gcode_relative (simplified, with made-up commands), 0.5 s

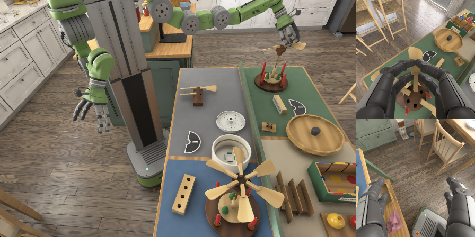R 391 -299 276, 31 -53 -79, -86 -50 0, 126, tips 18 -74 147, 18 74 147, -18 74 147, -18 -74 147. L 421 819 300, 68 10 -72, 21 -98 6, 0, tips 18 5 146, 18 -8 146, -18 -10 147, -18 12 147. Base. Camera 1064 -222 839, -64 29 -71, 49 87 -8

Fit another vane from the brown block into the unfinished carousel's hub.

T2 G91 G1 X-0.3 Y-0.5 Z-8.6 A0.0 B0.0 C0.0 S0.3
